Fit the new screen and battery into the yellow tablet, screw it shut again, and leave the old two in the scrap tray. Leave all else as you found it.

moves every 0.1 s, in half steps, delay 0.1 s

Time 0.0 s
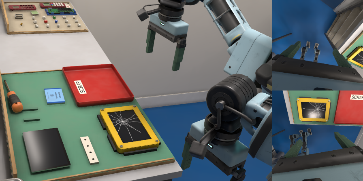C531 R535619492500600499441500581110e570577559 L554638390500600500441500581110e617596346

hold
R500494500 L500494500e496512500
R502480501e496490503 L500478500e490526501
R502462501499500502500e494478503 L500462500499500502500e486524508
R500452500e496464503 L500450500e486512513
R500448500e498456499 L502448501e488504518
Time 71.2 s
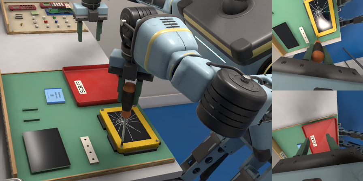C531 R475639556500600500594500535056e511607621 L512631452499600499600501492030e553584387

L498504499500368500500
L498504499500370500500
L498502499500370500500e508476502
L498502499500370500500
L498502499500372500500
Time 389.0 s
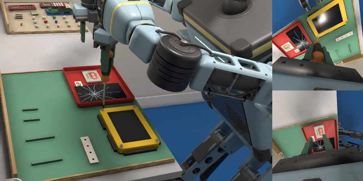C531 R475639557501600500594499535034e512603622 L496631494501600500476501403029e532588426

L499498502500382500500e505484496
L500500500500382500500
L500500500498380499500e504482500
L500502500498380499500
L500498500498380499500e505482498
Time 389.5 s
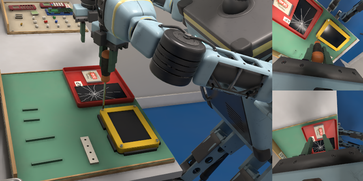C531 R475640557501600500594499535034e512603622 L496631494501600501577500436029e533584426

L500496500500382500500
L500500500500380500500e506476501
L499502502498380499500
L499498502498380499500
L499498502500378500500e507478504
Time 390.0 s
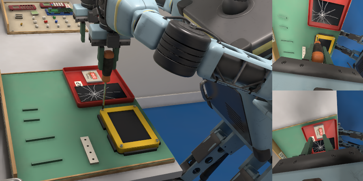C531 R475639557501600500594499535034e512603622 L496631494500600501591500541029e535579426

L498498499500380500500
L500498500500380500500e508474507
L500500500500380500500
L500500500500382500500e509474509
L498500499501382498500
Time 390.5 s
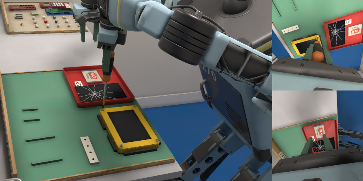C531 R475639557501600500594499535034e512603622 L496631494499600500503500600029e536573427

L498498499500380500500e511470513
L498498499498378499500
L500498500498380499500e514468517
L500500500500390500500
L499498497500430500500
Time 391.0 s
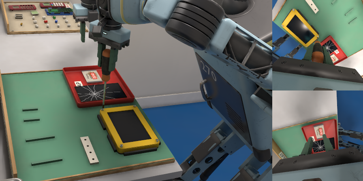C531 R475639557501600500594499535034e512603622 L495631494500600499411500546029e539565431

L501500498500474500500
hold
hold
L500506500
L500514500500508500500
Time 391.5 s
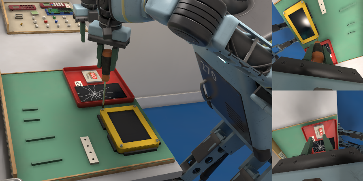C531 R475639557501600500594499535034e512603622 L495631494500600499404500527029e540563432

L500512500500546500500
L500504500500588500500e491522488
L500502500500608500500
L502502501500612500500e491524488
L502502501501612498500
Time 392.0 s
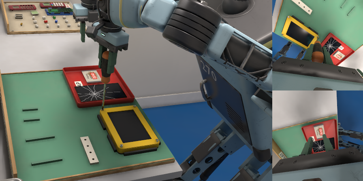C531 R475639557501600500594499535034e512603622 L495633494499600499432500573029e538568430

L503502499501614498500e490528490
L503504499501614498500
L503504499500612500500e490526492
L503504499498610499500
L503504499499610497500e494522494
